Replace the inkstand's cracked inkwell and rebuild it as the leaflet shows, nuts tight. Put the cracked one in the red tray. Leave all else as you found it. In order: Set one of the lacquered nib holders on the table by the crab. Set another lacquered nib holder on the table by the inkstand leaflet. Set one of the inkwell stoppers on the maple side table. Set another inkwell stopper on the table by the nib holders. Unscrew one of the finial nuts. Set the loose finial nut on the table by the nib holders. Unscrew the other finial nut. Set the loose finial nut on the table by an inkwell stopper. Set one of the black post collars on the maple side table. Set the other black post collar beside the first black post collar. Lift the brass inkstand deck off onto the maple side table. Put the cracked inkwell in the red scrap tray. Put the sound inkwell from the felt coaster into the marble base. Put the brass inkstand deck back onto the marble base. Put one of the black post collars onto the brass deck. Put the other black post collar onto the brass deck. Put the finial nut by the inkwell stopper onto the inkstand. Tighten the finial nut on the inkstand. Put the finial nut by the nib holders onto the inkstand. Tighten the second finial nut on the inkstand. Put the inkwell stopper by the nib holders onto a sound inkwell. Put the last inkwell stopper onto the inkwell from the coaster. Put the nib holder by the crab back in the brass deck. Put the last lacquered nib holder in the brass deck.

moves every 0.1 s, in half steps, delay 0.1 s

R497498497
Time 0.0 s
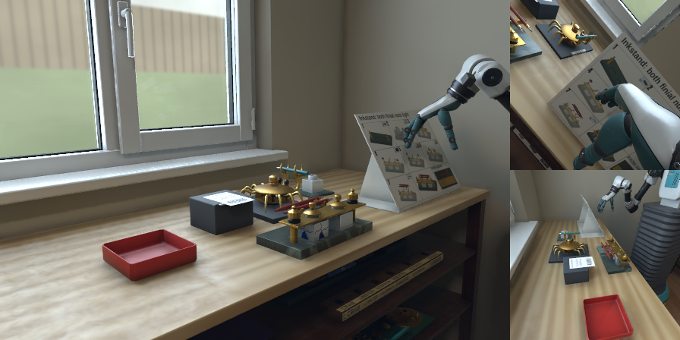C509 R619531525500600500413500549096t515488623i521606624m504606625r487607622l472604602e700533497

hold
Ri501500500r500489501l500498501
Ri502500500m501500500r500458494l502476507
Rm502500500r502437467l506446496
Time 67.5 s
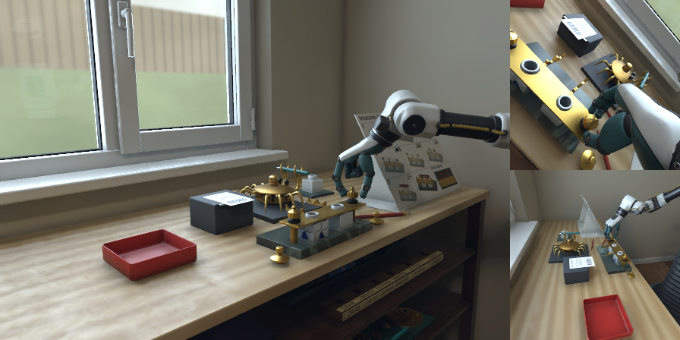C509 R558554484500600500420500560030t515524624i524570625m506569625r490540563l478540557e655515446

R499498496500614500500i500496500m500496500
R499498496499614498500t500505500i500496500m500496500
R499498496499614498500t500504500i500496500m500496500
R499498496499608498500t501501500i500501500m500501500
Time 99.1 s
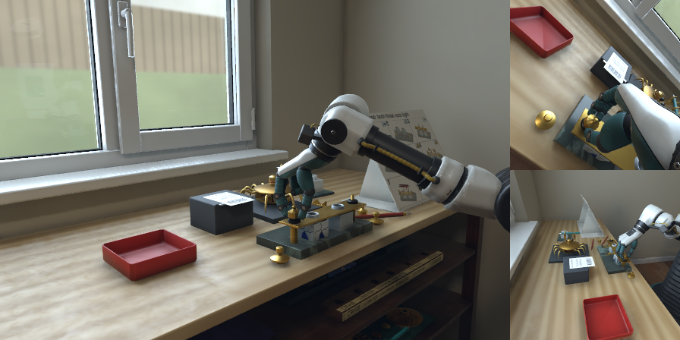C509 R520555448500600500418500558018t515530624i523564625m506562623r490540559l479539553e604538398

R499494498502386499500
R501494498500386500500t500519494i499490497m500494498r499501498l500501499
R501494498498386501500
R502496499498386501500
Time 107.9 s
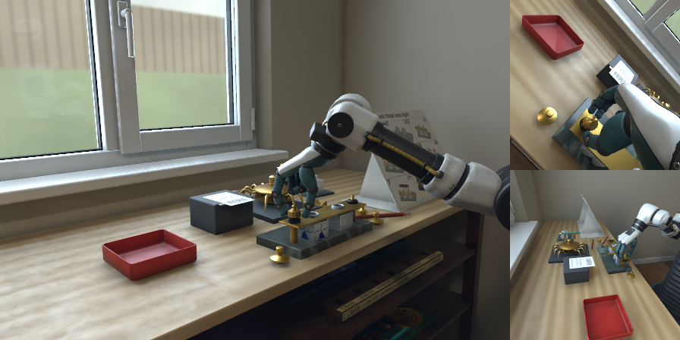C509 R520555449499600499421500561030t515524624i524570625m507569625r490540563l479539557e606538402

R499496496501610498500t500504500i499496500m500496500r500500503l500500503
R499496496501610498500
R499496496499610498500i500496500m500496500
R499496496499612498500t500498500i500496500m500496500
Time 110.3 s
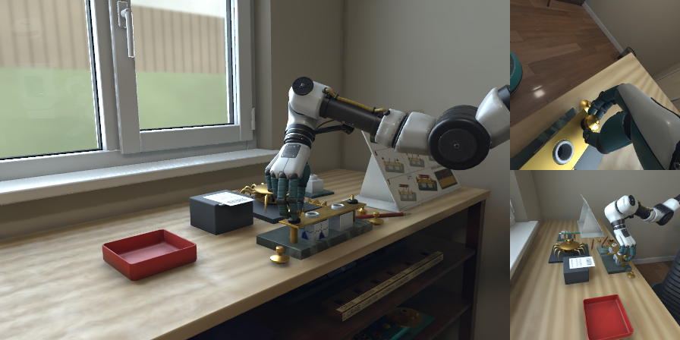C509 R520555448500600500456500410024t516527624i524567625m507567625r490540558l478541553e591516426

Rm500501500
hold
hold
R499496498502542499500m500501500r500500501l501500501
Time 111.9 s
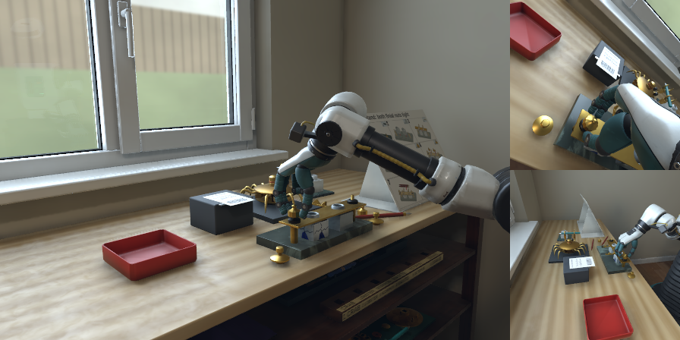C509 R520555449499600499441500581030t515524624i524569625m507569625r490540566l478538559e602537396

R499496496501610498500t500504500i499496500m500495500
R499496496499610498500t500502499i499499499m500499499
R499496498499598498500t500506498i499498499m500498499r500500499l501501499
R499496498501530498500t501511497i500496499m499497498r500500497l501501498
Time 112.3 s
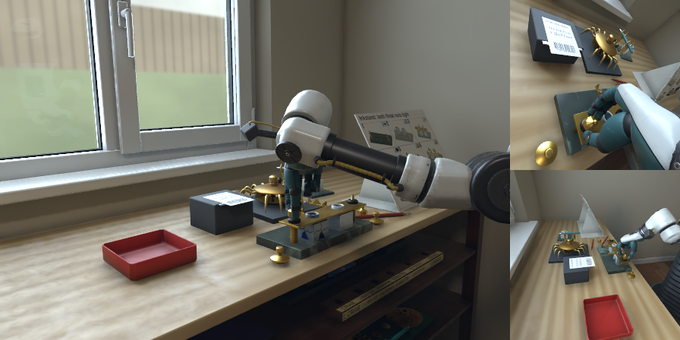C509 R520555448499600500519501598023t515527624i523565625m507565625r490540566l479539559e586527391

R501496498501450498500t501513497i500495499m499495498l501501497
R506496498501400498500r500500497
R504496499500390500500r500500497l500500498
R502496501502388499500t499511497i499497499r500500497l500500498
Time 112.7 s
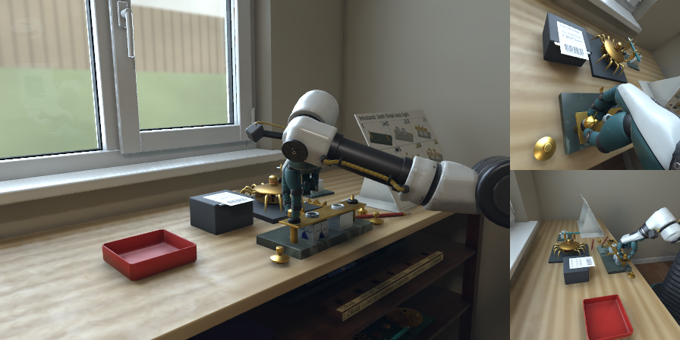C509 R520555448500600500480500598019t516529624i524563625m506563624r490540562l479540556e591531390

R502496501502388499500i499496499r500500497l500500498
R502496499502384499500t498511497r500500497l500501498
R502496499502386499500t497511497l500501498
R502496499500386500500r500501498l500501498
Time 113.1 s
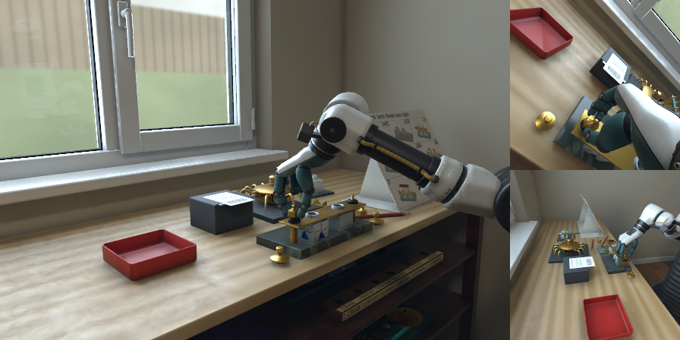C509 R520555448500600500419500558019t517530624i523563625m506563624r490540559l479540553e603537398

R500496500500386500500l500501498
R501496502500386500500t497510497r499501499
R501496502500386500500
R501496502500386500500r500501499
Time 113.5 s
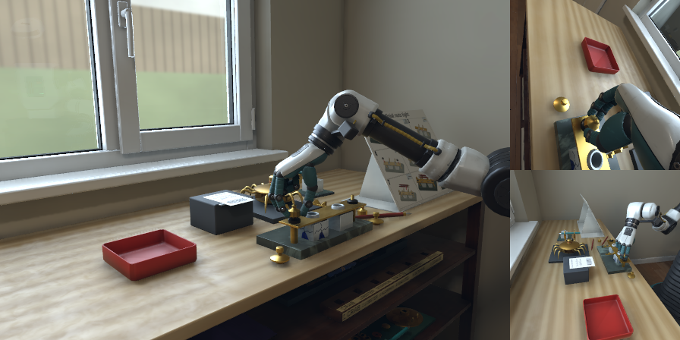C509 R520555448500600500401500486018t516530624i523564625m506563624r490541557l478541551e609534416

R500496500500388500500t497507498i500497499m500497499r500501499
R500496500500388500500t499502500i500499500m500499500r500501500
R500496500498402501500t500499500i500501500m500501500r500499501
R501496498498470501500t500497500i500503500m500503500
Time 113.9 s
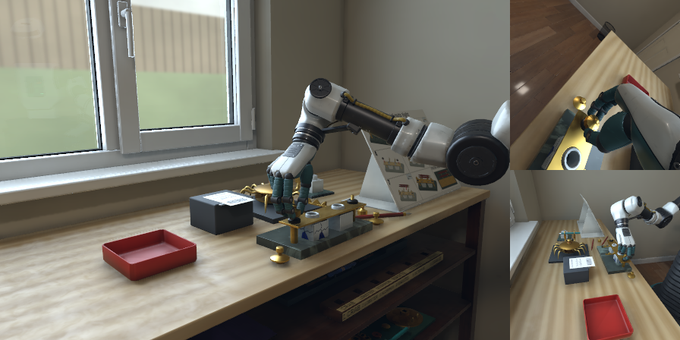C509 R520555449500600501437501423020t515529624i524565625m506564624r490542557l478542551e599522425

R503496497498546501500t500497500m500504500
R507496496500596500500i500502500
R503492497501608502500t500498500r500500502l500499501
R501496496501612502500t500498500m500501500
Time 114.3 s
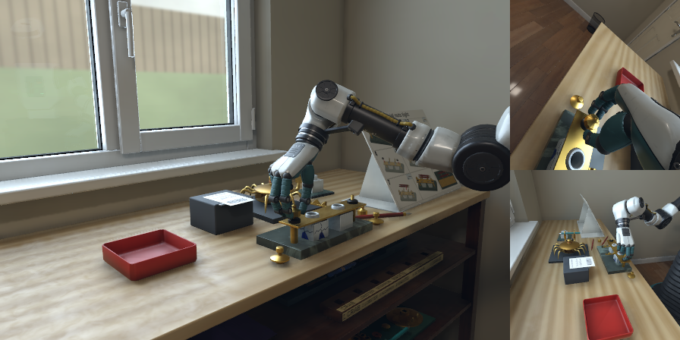C509 R520555449501600500416501445026t515526624i524568625m506568624r490541557l478541551e602525425

R499498496501612502500l500499501
R499498496500610500500r500500502l500500502
R499496496500610500500t500499500i500501500m501501500r500500503l501499505
R499496498500612500500r500500504
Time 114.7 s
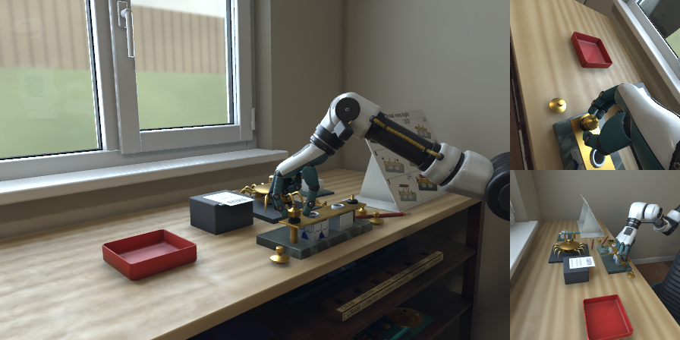C509 R520554449500600500402500518028t515525624i524568625m506568624r490541560l478540553e609535413

R499498498500612500500m500501500l500500503
R499498496501612498500m500501501r500500502l500500502
R499496496501610498500t500504501i500496501m500497501r500499503l500499503
R499496496501610498500t500504500i500496500
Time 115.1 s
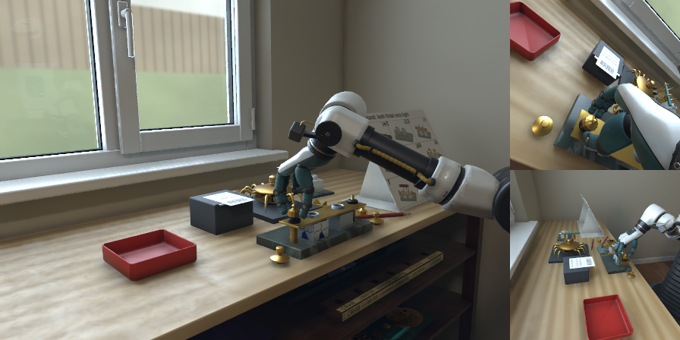C509 R520555449499600499441500581030t515524624i524569625m506570625r490541564l478539558e602537396

R499496496501612498500t500505500i500495500m500495500
R499496496501612498500t500502500i500499500m500499500
R499496496501596498500t501506498i499498499m500499499r500501499l501501499
R499496498499528498500t501511497i499496499m500497498r500500497l501500497
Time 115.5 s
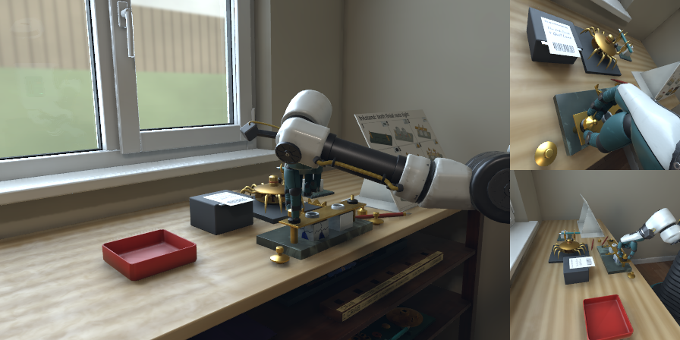C509 R520555449499600500513500599024t514526625i524564625m506565625r490540566l478539560e589530390

R501496498499448498500t502514496i499495498m500495498l501500497
R504496499499400498500r500500497l501500497
R504496499501388498500i500496499r500500497l501500497
R502496499502386499500t499512497r500500497
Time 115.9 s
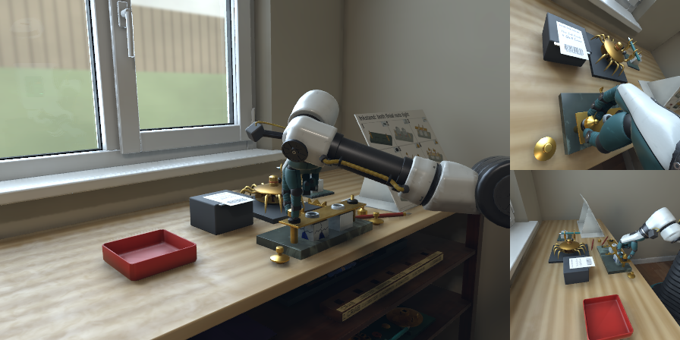C509 R520555448499600500481500598019t517529624i523563624m506564624r490540562l479539556e591531390

R502496499502388499500t498512497r500500497l500500498
R502496499502386499500i499495499r500500497l500500498
R502496499501388498500t497511497l500501498
R500496500500388500500
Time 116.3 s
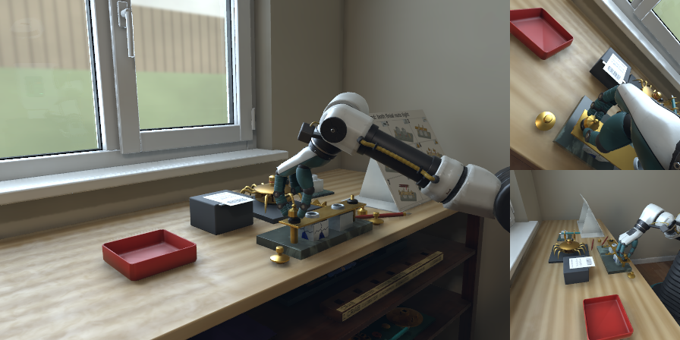C509 R520555448500600501418499558019t517530624i524563625m506564624r491540559l479539553e603537398

R501496502500386500500r499501499l500501499
R502496501500386500500
R501496502499386498500
R500496500499386498500i499494498r500501499l500501499
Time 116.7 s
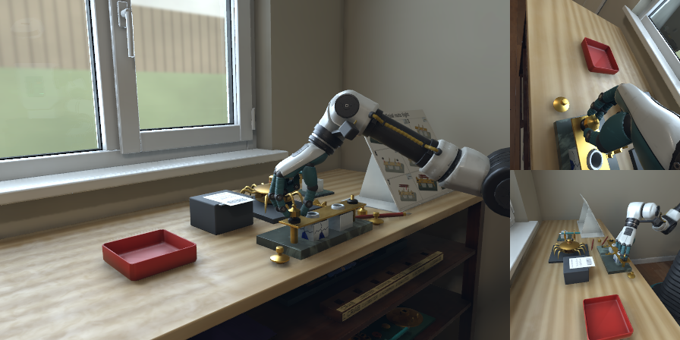C509 R520555448500600501401500486019t516530624i524564625m506564624r490540557l479540552e609534416

R500496500500386500500t498508498i499496499m500497499
R501496502498388501500t499503500i500499500m500499500
R502494499498402501500t500499500i500501500m500501500r500499501l500499501
R502494499498470501500t500497500i500503500m500503500
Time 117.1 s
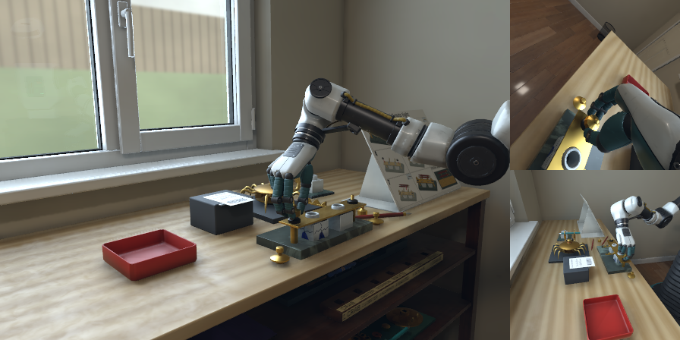C509 R520555449500600501437501422020t516530624i524565626m506565625r490541557l478541551e599522425

R501496498500548500500t500496500i500503500m500504500
R505496497500596500500m500502500
R505494495499608502500m500501500
R501494496499612502500t500499500i500501500r500500503l501500502
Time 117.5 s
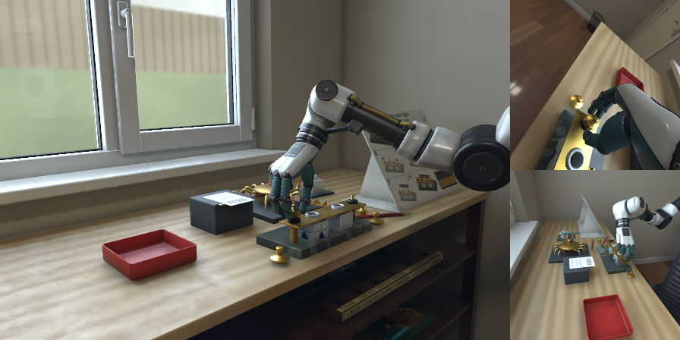C509 R520554449501600501416501445027t516526624i524568626m506568625r490540558l478540552e602525425

R497496497501612502500t500499500m500501500
R497496497500610500500t500499500r500499503l500500502
R499498496500610500500r500499503l500500502
R499498496500612500500t500499500r500500502
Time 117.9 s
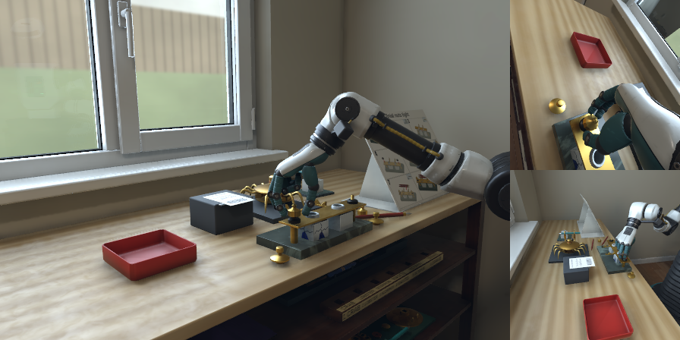C509 R520554449500600500402500518029t515525624i524569626m506569625r490539561l478540555e609535413

R501498496502612499500r500500502l500500502
R499496496501612498500i500501500r500500502
R499496496501610498500t500504501i500494500m500496501r500501503l500499504
R499496496499610498500t500504501
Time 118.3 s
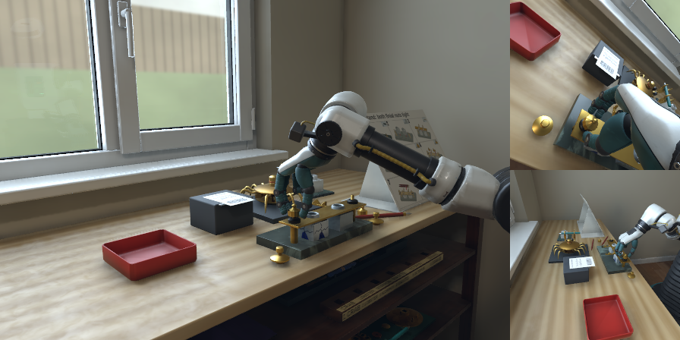C509 R520554449499600500441500581030t515524624i524569626m506569625r490539564l478540557e602537396

R499498496499610498500t500505500i500494500m500495500
R499496498499610498500t500503499i499499499m500499499l501500500
R499496498501606498500t501508498i499498499m500498499r500500499l501500498
R499494498501570498500t502512496i499496498m500497498r500500497l501500497
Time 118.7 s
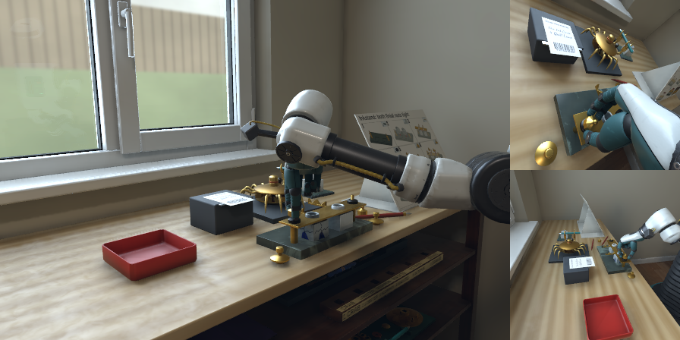C509 R520555449499600500512501599022t514527625i524563625m506564625r490540566l479539560e589530390

R499494498501530498500t503514496i499495498m500496498
Rt503514497i499494499m500496499r500500497l501500497
Rr500500497
Rl500500498
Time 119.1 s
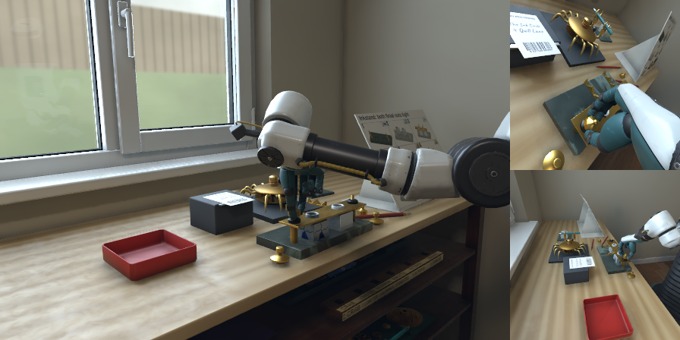C509 R520555448499600501534499594019t513528624i523562625m507562624r490540562l479539556e583524391

R499494498499476498500t504514496r500500497l500500498
R499494498499436498500l500500498
R501496498499404498500r500501497l500501498
R502494499500390500500
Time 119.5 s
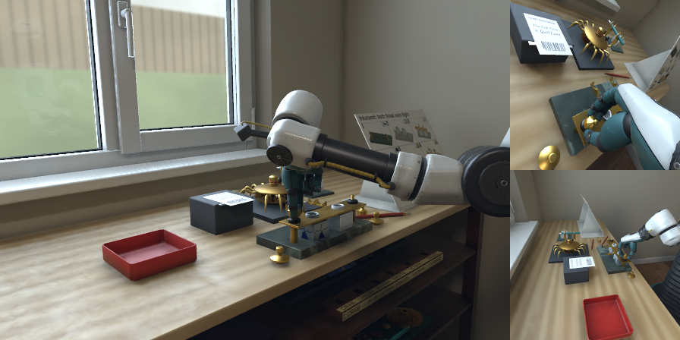C509 R520555448500600500509500600019t515528624i523562625m507562624r491540559l479539553e586527391

R502494499500386500500t500513497r499501498l500501499
R500494500500386500500
R499494498502386499500t498513497r499501499l500501499
R499494498502388499500
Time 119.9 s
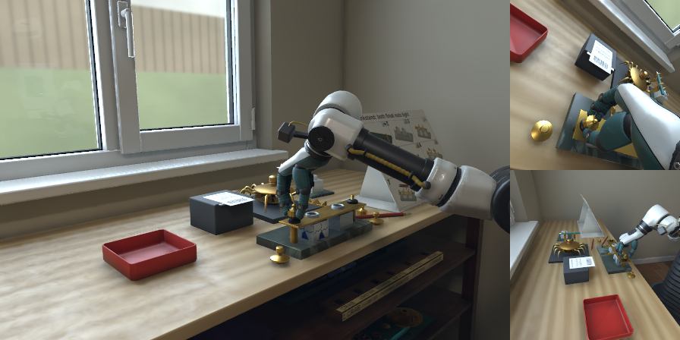C509 R520554448500600500438500578019t516529625i523563626m507562624r490541557l479541552e599536394

R499496498500388500500
R500496500499386498500t498512497i499493498r500502499l500501499
R502496499500386500500
R501496498500388500500
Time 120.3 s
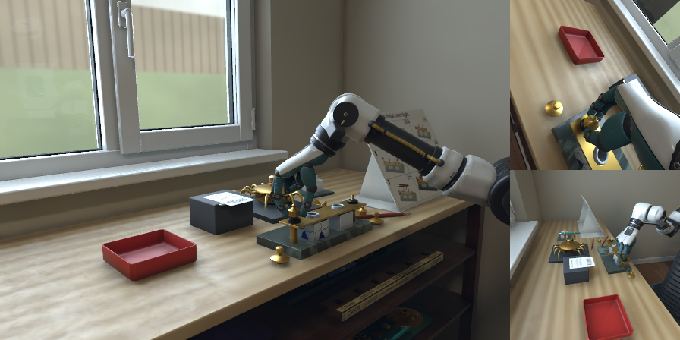C509 R520554448500600501400500505019t516529625i523563626m507563624r490543556l478542551e609535414

R502496499500388500500t497511497
R502496499499386498500
R502494499498386499500t499505499i500496499m500498500
R502494499498388499500t501500500i500499500m500499500
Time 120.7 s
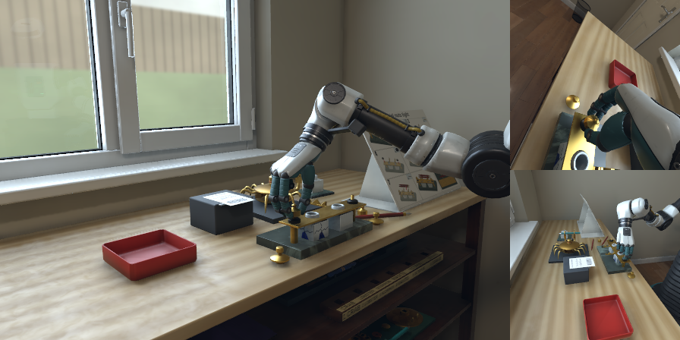C509 R520554448500600501419501442019t514530624i524564626m507563625r490543556l478542551e604527423

R502494499498434501500t501498500i500502500m500502500
R503496497498512501500t501495500i499504500m500504500
R505496497500578500500t500494500i499506500m500507500r500499502l500499501
R505494497500606500500t500496500i500505499m500504500r500496504l501497503
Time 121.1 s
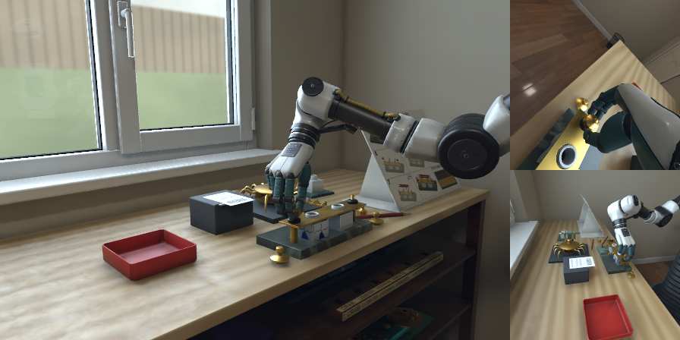C509 R520555449500600500434500425026t515526625i523568626m507567625r490543556l478542551e596519426

R501494496501608502500i500502499r500499505l500499504
R497496495499610502500r500499503l501498504
R497496495501610502500i500499500r500501504l501499505
R499496496500610500500r500501504
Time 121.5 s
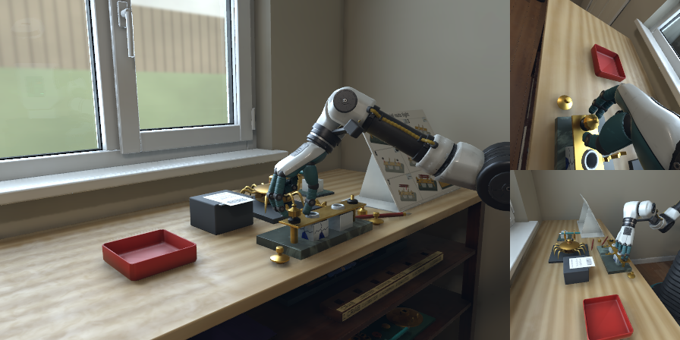C509 R520554449500600500401500490032t515523625i523571625m507570625r490541561l478539555e609532419

R501498498500612500500r500501503
R499498498500610500500r500500502l500500502
R499496496501610498500
R499496496501610498500r500499501
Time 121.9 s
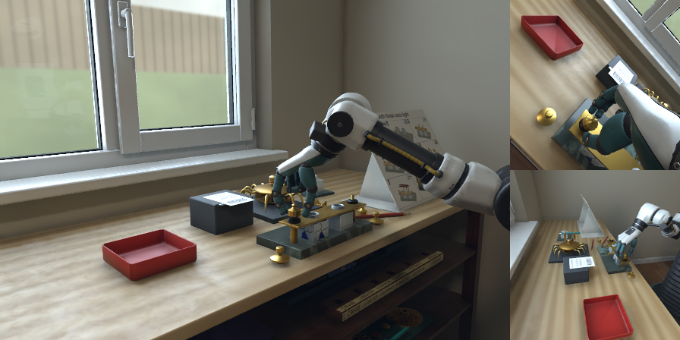C509 R520554449499600499421499561031t515523625i523570625m507570625r490541565l479539559e606538402

R499496496501612498500t500506500i500496500m500496500r500499501
R499498496499610498500
R499496496499610498500t500506500i500496500m500496500
R499496496499612498500t500500499i500496500m500496500
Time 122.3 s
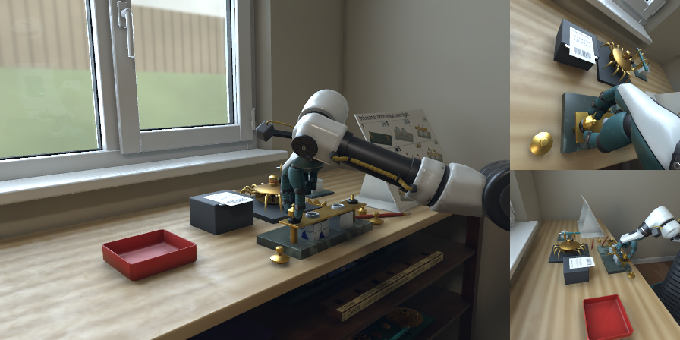C509 R520554449499600499484500599024t514527625i523566625m507566625r490540566l479539560e594533391

R499494496501568498500t501504499i501500500m499500500
R499494496501486498500t502509498i500499499m500499499r500500498l500501498
R501496498499420498500t502513497i499497499m500497498r500500497l501500497
R504496499500392500500t502514496i499496499m500496498r500500497l501501497
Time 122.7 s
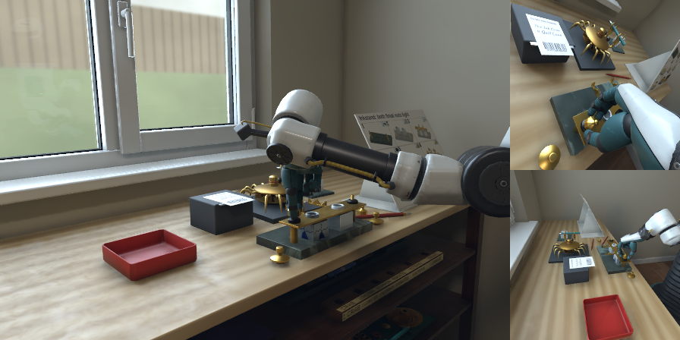C509 R519554448500600500508500600021t515529624i524564625m506564624r490540565l478539559e586527391

R502494499502388499500r500500497l501501497
R502494501502388499500t499512497i500496499m500496499r500500497
R501494502502388499500r500500497l500500498
R500494500502388499500t498512497r500500497l500500498
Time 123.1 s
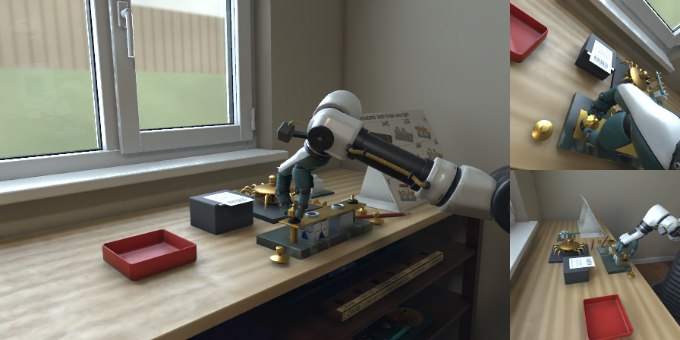C509 R520554448500600500438500578019t517530624i524564625m506563624r490540561l479540555e599536393

R500494500500386500500t497512497l500500498
R500496500500386500500r500501497l500501498
R500496500500388500500
R500496500500388500500
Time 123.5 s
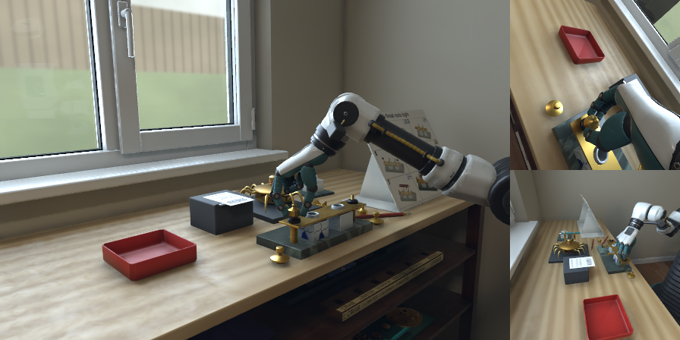C509 R520554448500600501401500514018t516530624i524564625m506564624r490541558l479541552e608536409

R500496500498388501500r500501499l500501499
R500496500498386501500
R500496500498388501500t499505498i499498499m500498499
R500494500500390500500t500499500i500499500m500499500r500499500l500499501
